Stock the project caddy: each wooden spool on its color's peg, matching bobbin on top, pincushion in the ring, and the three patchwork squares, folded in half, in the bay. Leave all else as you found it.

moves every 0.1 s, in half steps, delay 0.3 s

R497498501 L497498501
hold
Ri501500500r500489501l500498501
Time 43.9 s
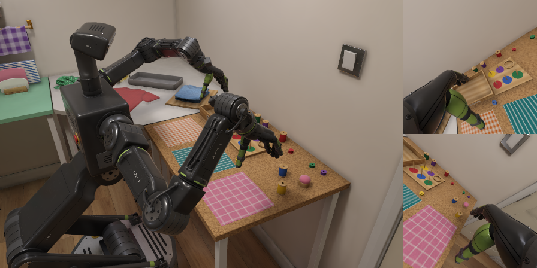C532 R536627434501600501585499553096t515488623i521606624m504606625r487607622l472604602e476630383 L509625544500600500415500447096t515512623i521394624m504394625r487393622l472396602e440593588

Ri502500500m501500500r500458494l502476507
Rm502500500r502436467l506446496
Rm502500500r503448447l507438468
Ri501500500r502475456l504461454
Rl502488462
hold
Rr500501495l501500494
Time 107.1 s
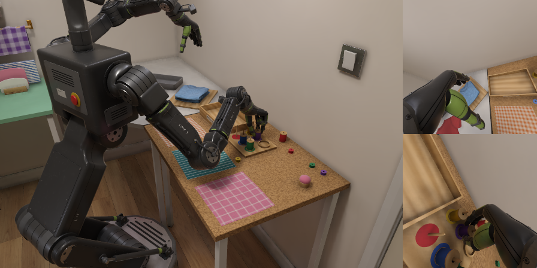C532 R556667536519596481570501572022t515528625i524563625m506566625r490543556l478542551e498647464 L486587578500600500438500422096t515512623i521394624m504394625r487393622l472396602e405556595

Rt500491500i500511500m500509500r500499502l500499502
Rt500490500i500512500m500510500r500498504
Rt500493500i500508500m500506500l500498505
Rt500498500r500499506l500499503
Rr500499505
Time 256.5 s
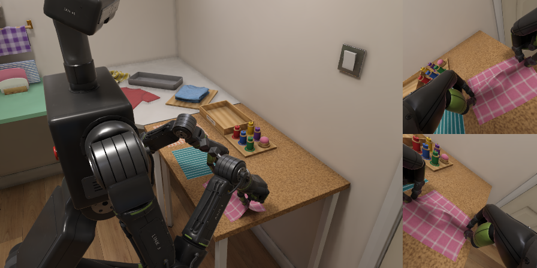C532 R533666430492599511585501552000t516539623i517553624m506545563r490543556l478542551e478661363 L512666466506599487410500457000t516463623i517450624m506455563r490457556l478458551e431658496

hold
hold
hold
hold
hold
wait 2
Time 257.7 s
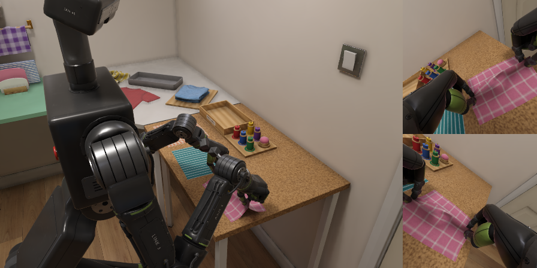C532 R533666430492599511585501552000t516539623i517553624m506545563r490543556l478542551e478661363 L512666466506599487410500457000t516463623i517450624m506455563r490457556l478458551e431658496

hold
hold
hold
hold
hold
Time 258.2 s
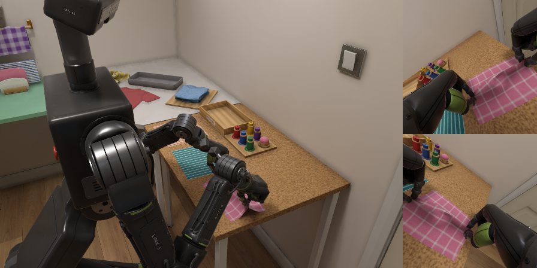C532 R533666430492599511585501552000t516539623i517553624m506545563r490543556l478542551e478661363 L512666466506599487410500457000t516463623i517450624m506455563r490457556l478458551e431658496

hold
hold
hold
hold
hold
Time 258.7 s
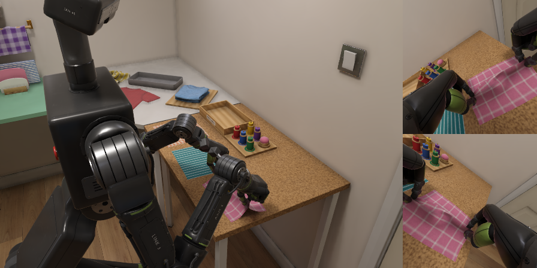C532 R533666430492599511585501552000t516539623i517553624m506545563r490543556l478542551e478661363 L512666466506599487410500457000t516463623i517450624m506455563r490457556l478458551e431658496

hold
hold
hold
hold
hold
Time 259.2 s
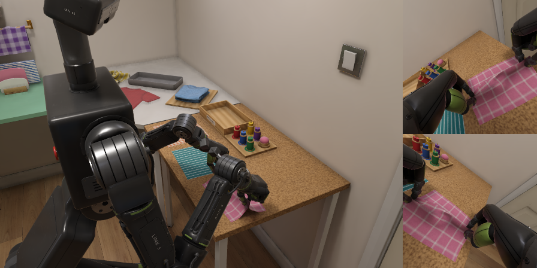C532 R533666430492599511585501552000t516539623i517553624m506545563r490543556l478542551e478661363 L512666466506599487410500457000t516463623i517450624m506455563r490457556l478458551e431658496

hold
hold
hold
hold
hold
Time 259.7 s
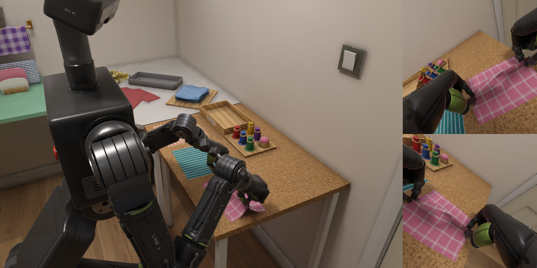C532 R533666430492599511585501552000t516539623i517553624m506545563r490543556l478542551e478661363 L512666466506599487410500457000t516463623i517450624m506455563r490457556l478458551e431658496

hold
hold
hold
hold
hold
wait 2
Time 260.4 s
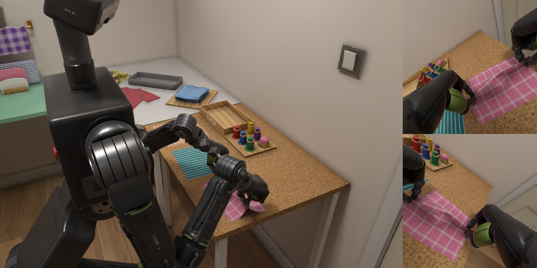C532 R533666430492599511585501552000t516539623i517553624m506545563r490543556l478542551e478661363 L512666466506599487410500457000t516463623i517450624m506455563r490457556l478458551e431658496

hold
hold
hold
hold
hold
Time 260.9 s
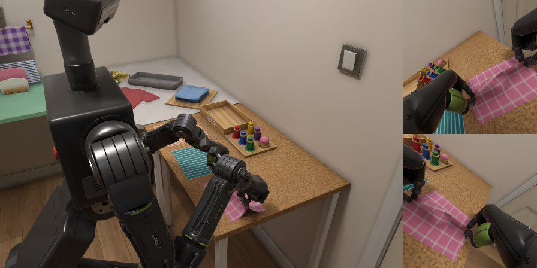C532 R533666430492599511585501552000t516539623i517553624m506545563r490543556l478542551e478661363 L512666466506599487410500457000t516463623i517450624m506455563r490457556l478458551e431658496

hold
hold
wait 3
Rt503525489
hold
Ri505476488
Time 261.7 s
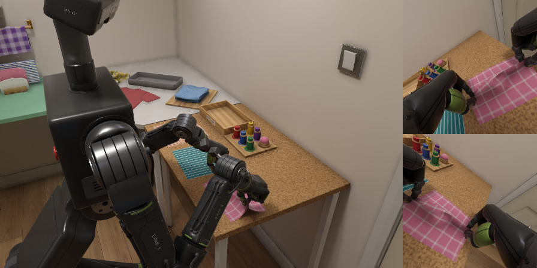C532 R533666430492599511585501552000t516539623i517553624m506545563r490543556l478542551e478661363 L512666466506599487410500457000t516463623i517450624m506455563r490457556l478458551e431658496

hold
hold
hold
Ri505475488
hold
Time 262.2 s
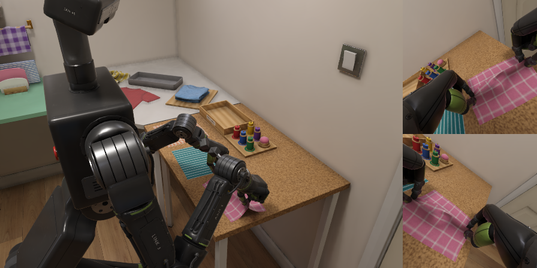C532 R533666430492599511585501552000t516538623i517553624m506545563r490543556l478542551e478661363 L512666466506599487410500457000t516463623i517450624m506455563r490457556l478458551e431658496

Rt503526488i505475487
Rt503527488
Ri505475487
hold
hold
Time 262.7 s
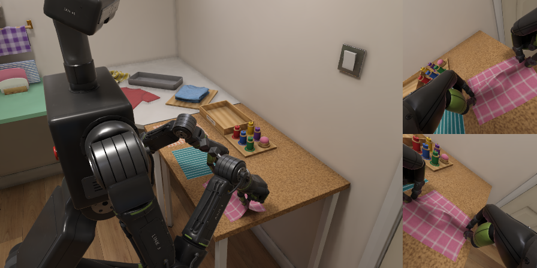C532 R533666430492599511585501552000t516538624i517552625m506545563r490543556l478542551e478661363 L512666466506599487410500457000t516463623i517450624m506455563r490457556l478458551e431658496

hold
hold
hold
hold
hold
